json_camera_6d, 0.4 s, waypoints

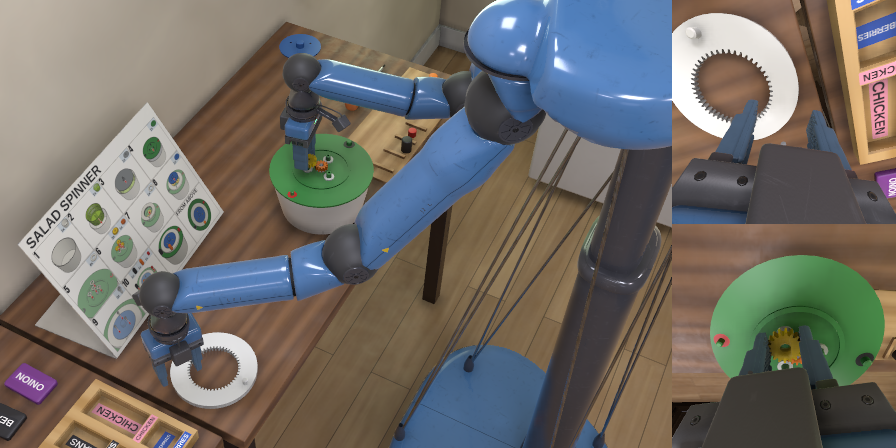R -66 -140 1898, 0 67 74, 30 -71 64, 34. L -287 265 1652, -1 67 74, -86 37 -35, 56. Base. Camera 1458, 0 -67 -74
{"right": {"position": [-0.066, -0.140, 1.898], "rotation": [-0.953, -0.226, 0.199, 0.302, -0.706, 0.641], "gripper": 0.034}, "left": {"position": [-0.287, 0.265, 1.652], "rotation": [0.509, 0.641, -0.574, -0.861, 0.375, -0.345], "gripper": 0.056}, "base": [0.000, 0.000, 0.000]}

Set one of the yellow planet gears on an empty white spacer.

{"right": {"position": [-0.065, -0.130, 1.910], "rotation": [-0.951, -0.232, 0.205, 0.310, -0.704, 0.639], "gripper": 0.000}, "left": {"position": [-0.287, 0.265, 1.651], "rotation": [0.509, 0.641, -0.574, -0.861, 0.375, -0.345], "gripper": 0.056}, "base": [0.000, 0.000, 0.000]}
